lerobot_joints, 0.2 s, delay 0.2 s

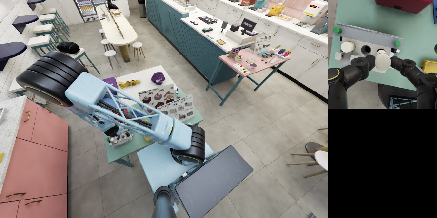R joints -47 50 -6 126 34 -13 95, 510 331 236, 32 3 -95, 7 -100 0, 20, tips 0 -23 175, 30 95 176, 0 21 177, -30 98 175. Torso joints 867. Base. Camera 0 168 1165, 47 -28 -84, -51 -86 0
{"j1.pos": -47.0, "j2.pos": 50.2, "j3.pos": -5.7, "j4.pos": 126.0, "j5.pos": 34.2, "j6.pos": -12.9, "j7.pos": 95.2, "grip.pos": 13, "thumb_x.pos": 0.0, "thumb_y.pos": -22.7, "thumb_z.pos": 174.7, "index_x.pos": 30.3, "index_y.pos": 95.0, "index_z.pos": 176.5, "middle_x.pos": 0.0, "middle_y.pos": 21.1, "middle_z.pos": 177.1, "ring_x.pos": -30.3, "ring_y.pos": 98.1, "ring_z.pos": 175.4, "t1.pos": 867.0, "forward.pos": 0.0, "left.pos": 0.0, "turn_left.pos": 0.0}

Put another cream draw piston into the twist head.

{"j1.pos": -48.4, "j2.pos": 52.3, "j3.pos": -6.4, "j4.pos": 124.6, "j5.pos": 35.4, "j6.pos": -13.0, "j7.pos": 95.1, "grip.pos": 4, "thumb_x.pos": 0.0, "thumb_y.pos": 1.7, "thumb_z.pos": 164.2, "index_x.pos": 30.3, "index_y.pos": 95.6, "index_z.pos": 175.9, "middle_x.pos": 0.0, "middle_y.pos": -17.4, "middle_z.pos": 157.5, "ring_x.pos": -30.3, "ring_y.pos": 98.0, "ring_z.pos": 175.5, "t1.pos": 867.1, "forward.pos": 0.2, "left.pos": 0.0, "turn_left.pos": 0.0}
